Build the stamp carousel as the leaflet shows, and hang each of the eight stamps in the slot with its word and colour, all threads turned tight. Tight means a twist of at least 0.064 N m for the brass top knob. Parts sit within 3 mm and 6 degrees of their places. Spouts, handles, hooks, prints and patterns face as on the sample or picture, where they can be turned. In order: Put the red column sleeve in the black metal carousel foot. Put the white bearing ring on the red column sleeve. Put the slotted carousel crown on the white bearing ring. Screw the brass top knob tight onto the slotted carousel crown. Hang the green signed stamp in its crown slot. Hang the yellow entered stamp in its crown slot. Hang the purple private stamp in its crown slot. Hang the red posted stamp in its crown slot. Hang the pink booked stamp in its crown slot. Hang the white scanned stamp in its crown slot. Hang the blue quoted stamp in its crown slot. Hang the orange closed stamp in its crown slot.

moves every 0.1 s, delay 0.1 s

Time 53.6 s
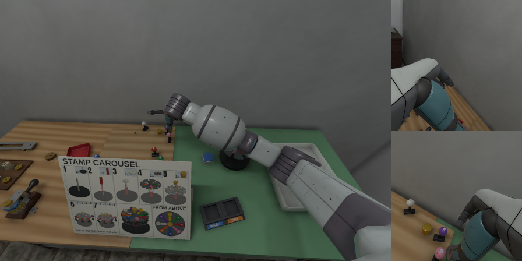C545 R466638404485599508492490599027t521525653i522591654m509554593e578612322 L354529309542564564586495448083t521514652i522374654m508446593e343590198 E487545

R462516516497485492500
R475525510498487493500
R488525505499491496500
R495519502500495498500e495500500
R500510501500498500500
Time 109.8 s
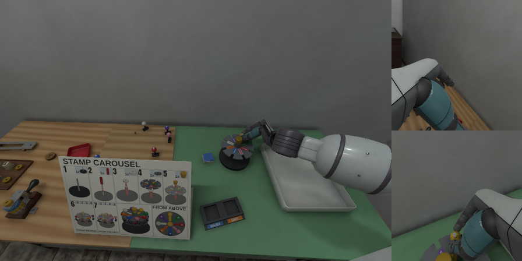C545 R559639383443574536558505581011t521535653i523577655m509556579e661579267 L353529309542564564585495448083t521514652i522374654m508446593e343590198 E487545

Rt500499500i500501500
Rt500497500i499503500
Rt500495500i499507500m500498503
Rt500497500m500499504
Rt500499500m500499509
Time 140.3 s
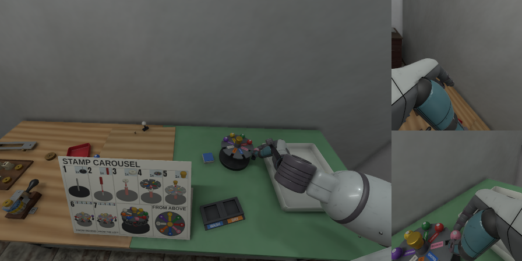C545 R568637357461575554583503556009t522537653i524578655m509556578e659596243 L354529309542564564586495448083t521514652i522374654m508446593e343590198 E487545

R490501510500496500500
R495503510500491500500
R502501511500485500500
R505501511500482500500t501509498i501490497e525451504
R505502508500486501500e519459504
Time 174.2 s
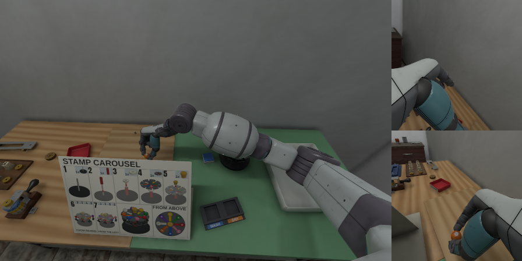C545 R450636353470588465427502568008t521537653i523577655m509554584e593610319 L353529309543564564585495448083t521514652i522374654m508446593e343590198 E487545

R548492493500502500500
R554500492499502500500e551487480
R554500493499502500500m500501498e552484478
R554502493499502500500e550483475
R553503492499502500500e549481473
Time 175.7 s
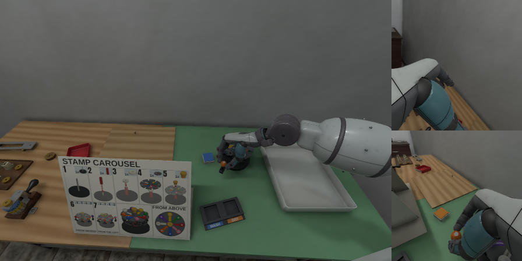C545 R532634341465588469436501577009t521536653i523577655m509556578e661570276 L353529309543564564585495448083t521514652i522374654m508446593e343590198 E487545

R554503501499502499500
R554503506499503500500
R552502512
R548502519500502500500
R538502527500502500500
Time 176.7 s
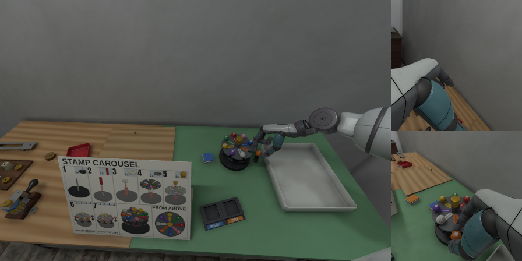C545 R570637356463588471442502581009t521536653i523577655m509555578e669549265 L354529309542564564585495448083t521514652i522374654m508446593e342590198 E487545

hold
hold
R495500503
R489501506
R485501509
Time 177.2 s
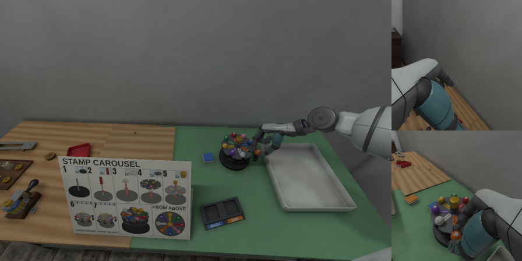C545 R569636358463588471442502581009t521536653i523577655m509555578e668550266 L354529309542564564585495448083t521514652i522374654m508446593e342590198 E487545

R485501510500502500500
R486500506500507500500
R489501500500512499500
R492501494501516499500
R493501491501519500500
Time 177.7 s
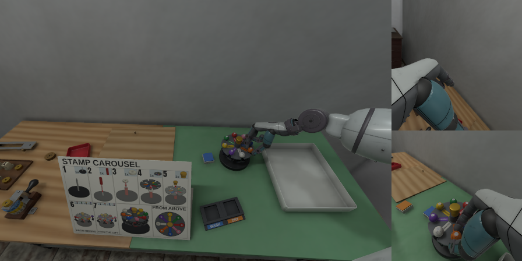C545 R562637361460589475452503588009t521536653i523577655m509555578e667556268 L354529309542564564585495448083t521514652i522374654m508446593e343590198 E487545

R494500491501519501500
R493500492500518501500
R493500493500518500500
R492500493500519500500
R491500494500520500500
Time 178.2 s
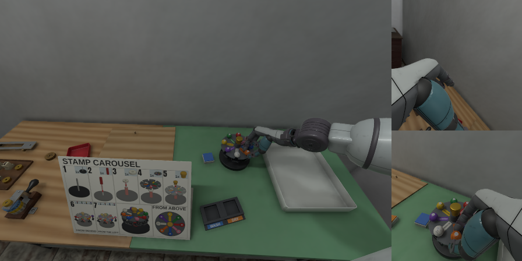C545 R558637357454588490484502599009t521536653i523577655m509555578e669550265 L354529309542564564585495448083t521514652i522374654m508446593e343590198 E487545

R490500494500521500500
R489500495500523500500
R488500496500525500500
R487500497500526499500
R486500498500526499500
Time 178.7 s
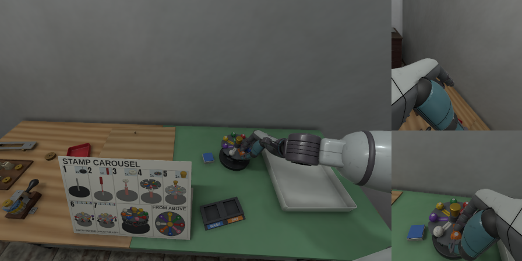C545 R552637355453588509524503597009t521536653i523577655m509556578e668556266 L354529309542564564585495448083t521514652i522374654m508446593e343590198 E487545

R486500499500525499500e481553516
R486501500500525499500e475556519
R485501501500525499500
R486502503500525499500
R486502503500525499500
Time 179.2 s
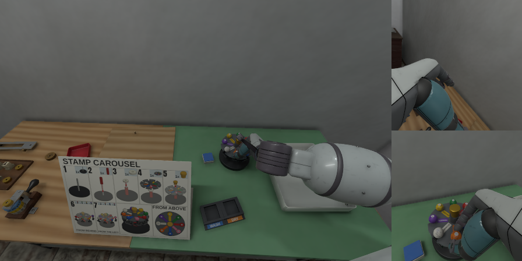C545 R545637356462588529564503577009t521536653i523577655m509556578e657583274 L353529309542564564585495448083t521514652i522374654m508446593e343590198 E487545

R486501505499526499500
R486502506499525499500e449551526
R488503506499523499500e453540524
R491503504499516499500
R495503502499509499500
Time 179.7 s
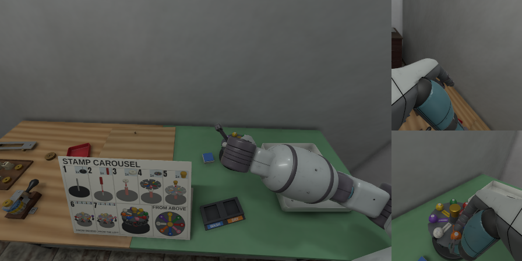C545 R540637359477588542590503544009t521536653i523577655m509556578e635609285 L354529309542564564586495448083t521514652i522374654m508446593e343590198 E487545

hold
R500501500500501499500
hold
R499501500
Rt501507498i501493498
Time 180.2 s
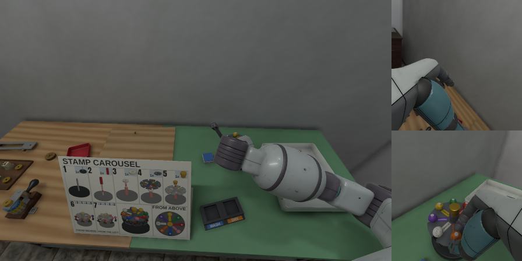C545 R539638359480588543592502539009t521536653i523577655m509556578e629613287 L353529309542564564585495448083t521514652i522374654m508446593e343590198 E487545

Rt500502500i500498500
Rt500499500i500501500
hold
Rt500499500i500501500
Ri500501500
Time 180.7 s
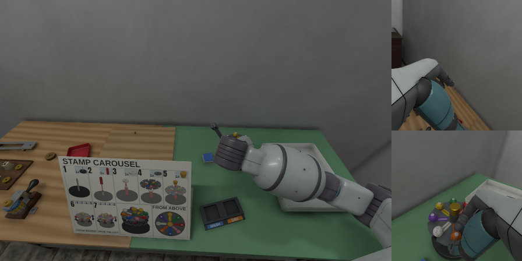C545 R539638359480588542592502539012t521535653i523579655m509556578e629614287 L353529309542564564585495448083t521514652i522374654m508446593e343590198 E487545

Rt500496500i499504500
Rt500493500i499508500m500499505
Ri499508500m500499507
Rm500501509
Rm500500508
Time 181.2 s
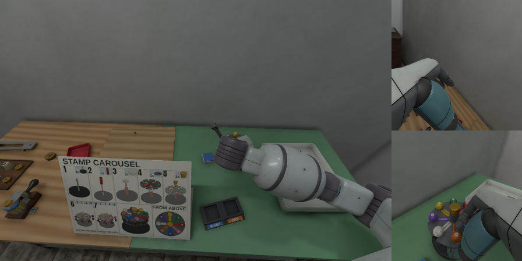C545 R539638359480588542592502539022t521528653i522587655m509554584e629614287 L353529309542564564585495448083t521514652i522374654m508446593e343590198 E487545

Rm500500503
Rm500500503
Rm500500503
R500498500e501496503
R500493500m500500502e506484512
R502486501500498500500e512472517
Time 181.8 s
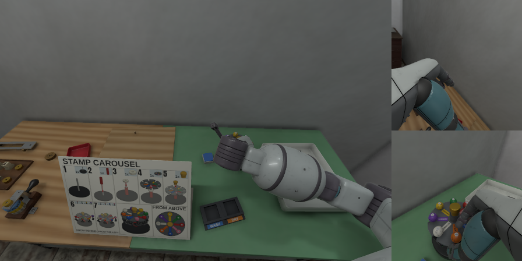C545 R539638359480588542592502539024t521527653i522588655m509554592e629613288 L353529309542564564585495448083t521514652i522374654m508446593e343590198 E487545

R506478501500493500500e520468510
R509474500499490500500e524470500
R508477499499491501500e521476496
R506485499500494501500
R502495499500497500500
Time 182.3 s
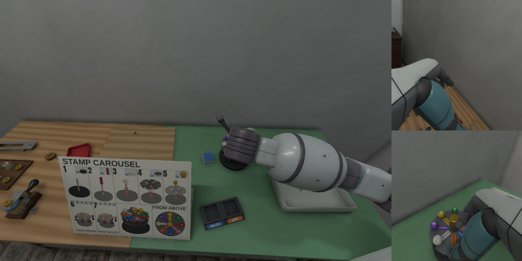C545 R541628359475588540587503549024t521527653i522588655m509554593e638599291 L353529309542564564585495448083t521514652i522374654m508446593e343590198 E487545

hold
R499500501
hold
hold
hold
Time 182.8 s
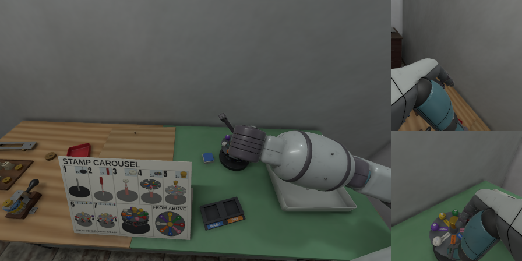C545 R542626359474588539586503551024t521527653i522588655m509554593e640597291 L353529309542564564585495448083t521514652i522374654m508446593e343590198 E487545

R501500500
hold
R501500501
hold
hold
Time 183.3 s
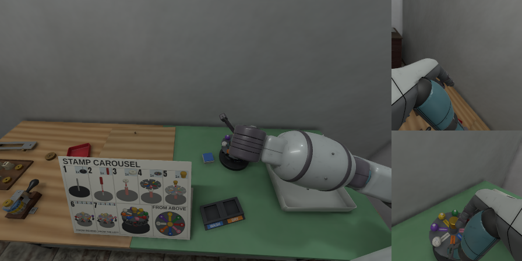C545 R542626359474588539586503551024t521527653i522588655m509554593e640597290 L353529309542564564585495448083t521514652i522374654m508446593e343590198 E487545

R507499500501497501500
R515499502502494501500t500497500i499504499
R526499503503490502500t500495500i499505499e538466470
R533498504504486502500
R538497505504485503500i500502500
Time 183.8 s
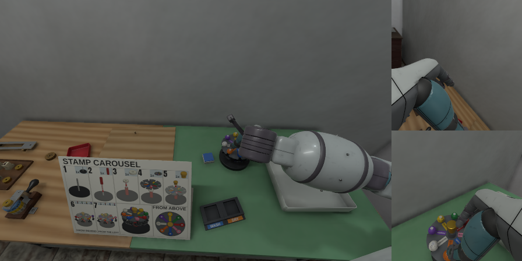C545 R548626360470587539582502558028t521525653i522591654m509555593e649590284 L353529309543564564585495448083t521514652i522374654m508446593e343590198 E487545

R538496505504485503500
R537497505505485503500
R530497504504487503500
R522498503502490502500
R513499502501494501500
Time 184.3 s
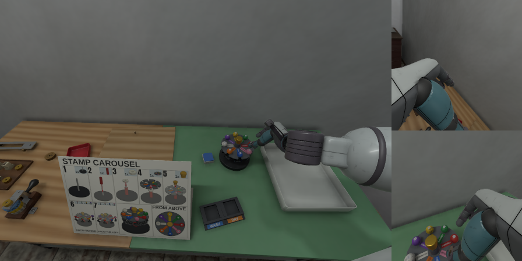C545 R566625362457583536564500577031t521523653i522593654m509555593e668553266 L353529309543564564585495448083t521514652i522374654m508446593e343590198 E487545

hold
hold
hold
hold
hold
R505498501501500501500t501497500i500503500
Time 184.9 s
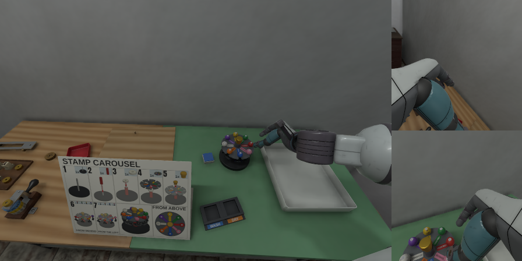C545 R569624363454582535560500580031t521523653i522593654m509555593e670545263 L354529309542564564585495448083t521514652i522374654m508446593e343590198 E487545

R511497502502501502500t501493500i500506500
R522494504503501503500t500491500i499509500
R531491505504501505500t500493500
R541488507504501506500i500504500
R546488508505501507500
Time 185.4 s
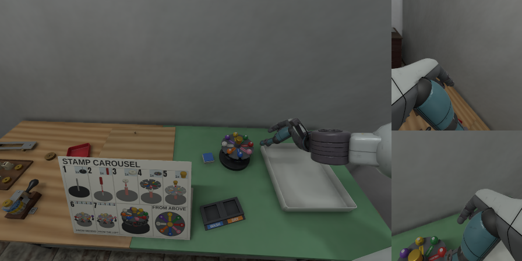C545 R579621365450577539561499579044t521514653i521602654m509555593e670532259 L354529309542564564585495448083t521514652i522374654m508446593e343590198 E487545

R547487508506501507500
R546487508505502507500
R538489507504502506500
R528493505503501504500
R521495504503501503500e504503483
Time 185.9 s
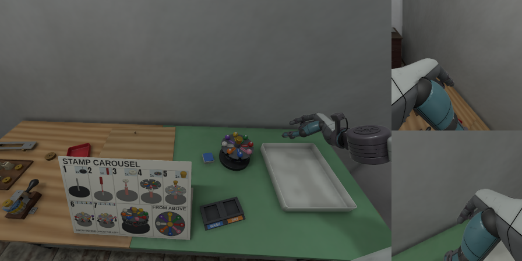C545 R601614369443567547563500578046t522513653i521603654m509555593e670513249 L353529309543564564585495448083t521514652i522374654m508446593e343590198 E487545

R518495504503501502500e505509482
R514495503502500502500e504510485
R509497501501500501500e503506489
R504499500e501503496
hold
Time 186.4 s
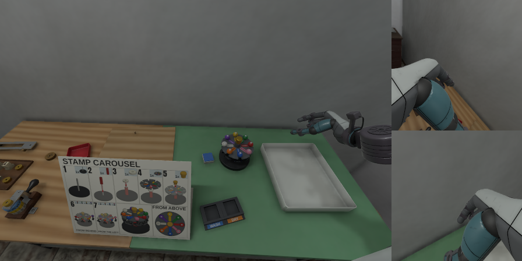C545 R608612370441564549563499577046t522513653i521603654m509555593e671516241 L353529309542564564585495448083t521514652i522374654m508446593e343590198 E487545

hold
hold
hold
hold
hold
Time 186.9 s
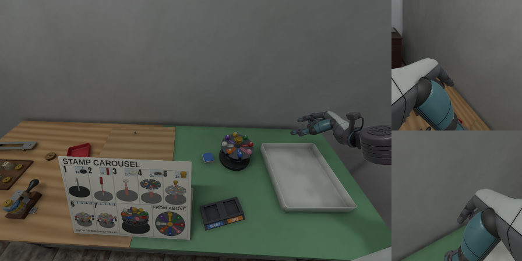C545 R609612370441564549563499577046t522513653i521603654m509555593e671516241 L353529309542564564585495448083t521514652i522374654m508446593e343590198 E487545

hold
hold
hold
hold
hold
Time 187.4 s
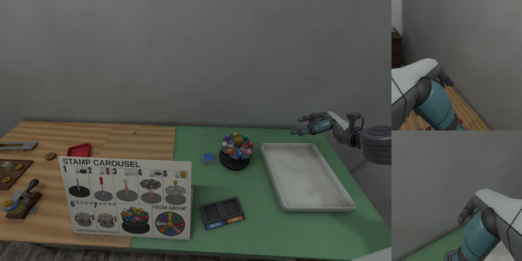C545 R609612370441564549563499577046t522513653i521603654m509555593e672516241 L353529309542564564585495448083t521514652i522374654m508446593e343590198 E487545

done
